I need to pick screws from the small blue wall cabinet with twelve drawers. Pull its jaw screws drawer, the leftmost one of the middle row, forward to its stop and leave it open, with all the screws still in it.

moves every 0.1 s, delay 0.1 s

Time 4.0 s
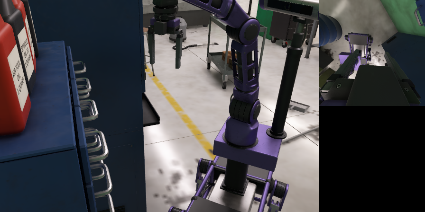C529 R501581468500600500411500545080e570559503

hold
R500501495500499502500
R501504486500498506495
R502507475501496511500
R501509465501494516493
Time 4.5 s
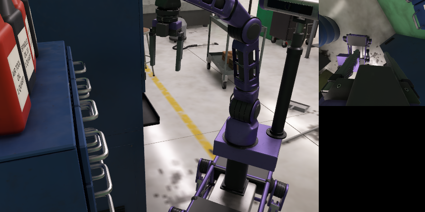C529 R501582464494600501410494543075e572558503

R501510459501493518500
R502511458501493519497
R501511458501493519500
R501510458501493519496
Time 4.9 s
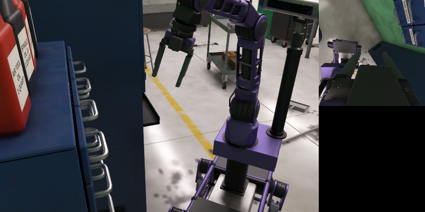C529 R501586446468595501411469533068e578557506

R501509457501493518500
R501509457501493518496
R500509457501493519500
R500509457501493519497
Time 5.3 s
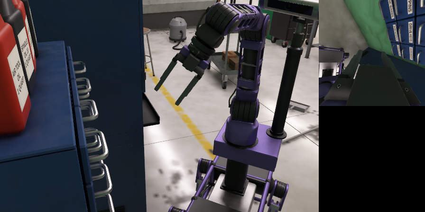C529 R502591428443582499420445523060e580557504

R499508457501493518500
R499508456501493518496
R498508456501493519500
R497508456501493519500
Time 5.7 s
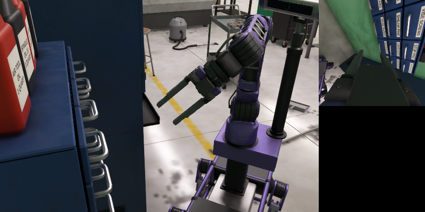C529 R501594409423564493436425514053e581558497

R496507457501493519500
R495506457501492519500
R492506457501492518500
R489506457500493518497
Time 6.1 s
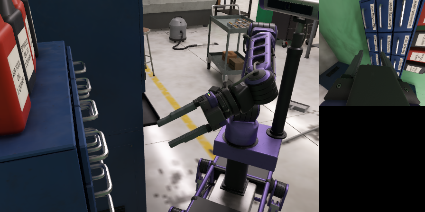C529 R499597390410541485458409506053e581562486

R486505458501493519500
R482504460501493519500
R478502466501493517500
R477501474501494515500
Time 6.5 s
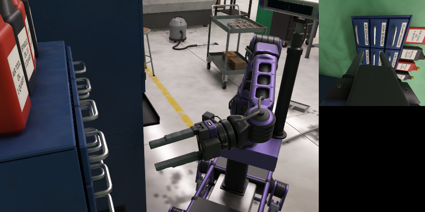C529 R493599374405519477480402502050e581569471

R480498483500495512500
R484499490500496509500
R490498496500498505500
R495500498
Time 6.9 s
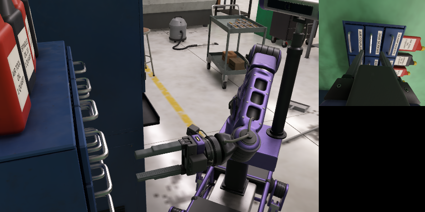C529 R484600366405501469499400500050e578574464

hold
hold
R499500500
R490501496
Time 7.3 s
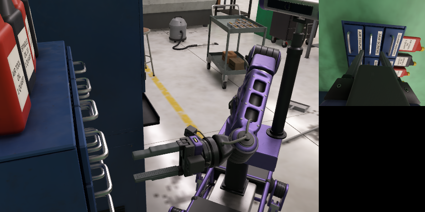C529 R484600365405500469500400500050e578575463

R480503491
R473505488
R472504489
R475502491
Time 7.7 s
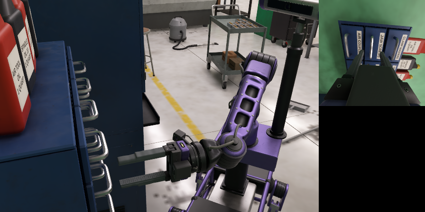C529 R475601361405501469499400500050e574579459

R481501493500499501496
R488500495
R494500497500500500460
R497500499500500500460
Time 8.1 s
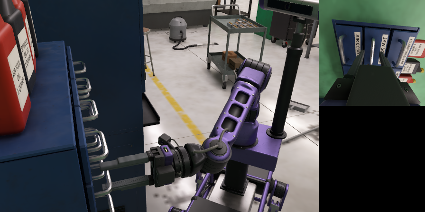C529 R467601359405500469500400500039e570583455

R498500499500500500469
R498500500
hold
hold
R506500502
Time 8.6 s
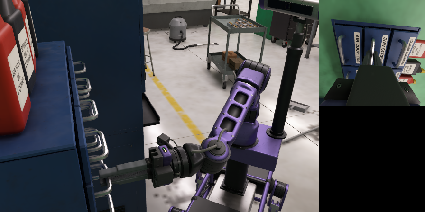C529 R467601359405500469500400500010e569584454

R513500505
R526500509
R536500512
R540501514
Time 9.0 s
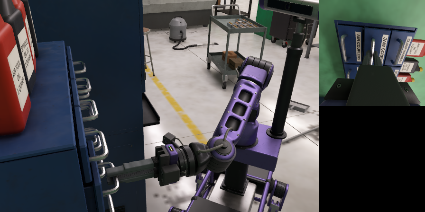C529 R472601360405500469500400500010e572581457

R541501514
R539501513
R534501511
R527501509
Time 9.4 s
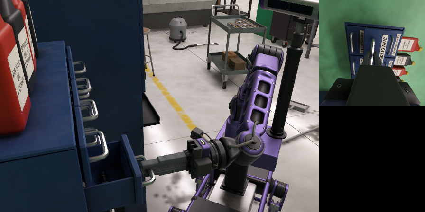C529 R490601366405500469501400500010e581573464

R521501507
R515501505
R511501504
R507501502
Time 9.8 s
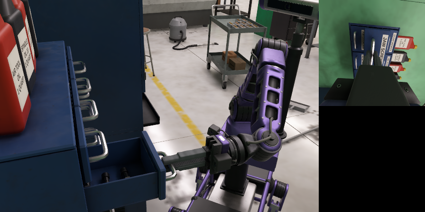C529 R499601369405499469501400500010e584570468

R505501501
R503501501
hold
hold
R505501501499500499540
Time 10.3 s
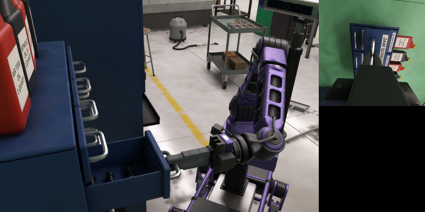C529 R501601370405500469501400499010e585570469

R506501502499500499540
R505499502500500500540
R502500501500500500540
R506500501500500500535
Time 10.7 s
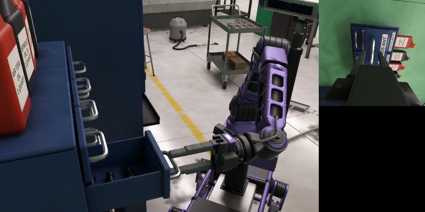C529 R503601371405500469500400500045e586569470

R513500503
R522500507
R529500510
R529500511
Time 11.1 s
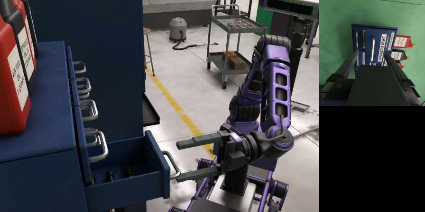C529 R507601372405500469500400500080e587568472

R526500509
R519500506
R512500504
R505500502
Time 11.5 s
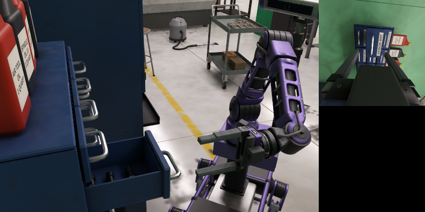C529 R519601376405500469500400500080e590566476

hold
hold
hold
hold
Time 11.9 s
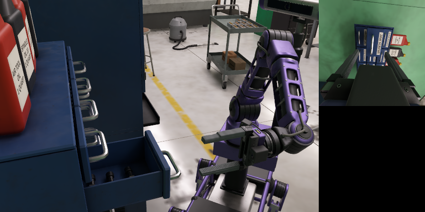C529 R521601376405500469500400500080e591566477

hold
hold
hold
hold
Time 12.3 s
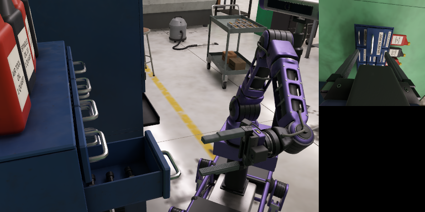C529 R521601376405500469500400500080e591566477

hold
hold
hold
hold
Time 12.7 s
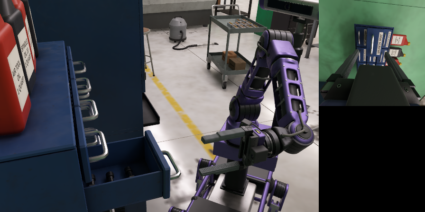C529 R521601376405500469500400500080e591566477

done
